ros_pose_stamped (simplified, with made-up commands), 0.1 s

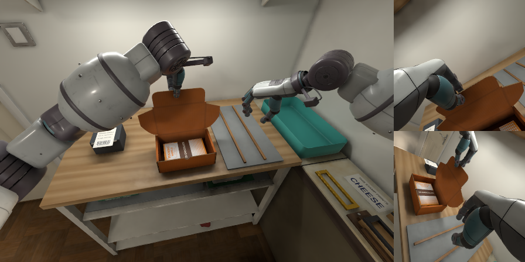R 685 -326 214, 18 1 -98, 72 68 14, 39, tips 22 28 153, 30 88 154, 6 89 154. L 801 -49 278, 20 0 -98, -98 -1 -20, 0, tips 22 -47 153, 30 -67 154, 6 -67 155. Base. Head -11 42. Camera 225 -16 595, 73 -14 -67, -19 -98 0
right_pose: {position: {x: 0.6853, y: -0.3262, z: 0.2140}, orientation: {x: 0.400, y: 0.912, z: 0.040, w: 0.080}}
right_gripper: {position: 0.0393}
right_thumb: {thumb_x: 0.0215, thumb_y: 0.0285, thumb_z: 0.1531}
right_index: {index_x: 0.0297, index_y: 0.0876, index_z: 0.1545}
right_middle: {middle_x: 0.0059, middle_y: 0.0888, middle_z: 0.1544}
left_pose: {position: {x: 0.8010, y: -0.0494, z: 0.2782}, orientation: {x: -0.706, y: 0.701, z: -0.073, w: 0.072}}
left_gripper: {position: 0.0000}
left_thumb: {thumb_x: 0.0216, thumb_y: -0.0472, thumb_z: 0.1531}
left_index: {index_x: 0.0297, index_y: -0.0670, index_z: 0.1545}
left_middle: {middle_x: 0.0059, middle_y: -0.0674, middle_z: 0.1546}
base: {forward: 0.0000, left: 0.0000, turn_left: 0.000}
head: {pan: -0.192, tilt: 0.733}

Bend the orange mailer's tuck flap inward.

right_pose: {position: {x: 0.6852, y: -0.3262, z: 0.2141}, orientation: {x: 0.400, y: 0.912, z: 0.040, w: 0.080}}
right_gripper: {position: 0.0378}
right_thumb: {thumb_x: 0.0215, thumb_y: 0.0294, thumb_z: 0.1531}
right_index: {index_x: 0.0298, index_y: 0.0855, index_z: 0.1545}
right_middle: {middle_x: 0.0059, middle_y: 0.0863, middle_z: 0.1544}
left_pose: {position: {x: 0.8010, y: -0.0494, z: 0.2789}, orientation: {x: -0.706, y: 0.701, z: -0.073, w: 0.073}}
left_thumb: {thumb_x: 0.0226, thumb_y: -0.0616, thumb_z: 0.1484}
left_index: {index_x: 0.0290, index_y: -0.0579, index_z: 0.1514}
left_middle: {middle_x: 0.0059, middle_y: -0.0624, middle_z: 0.1527}
head: {pan: -0.194, tilt: 0.733}
